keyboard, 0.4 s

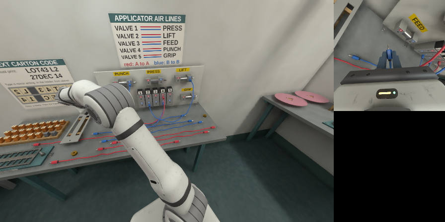R -434 421 583, 8 77 63, 64 -53 56, 15. Base. Head -29 37. Camera 601, 0 60 80, 100 0 0

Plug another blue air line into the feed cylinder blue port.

> d31 f37 w25 i5 e15 l6 x15
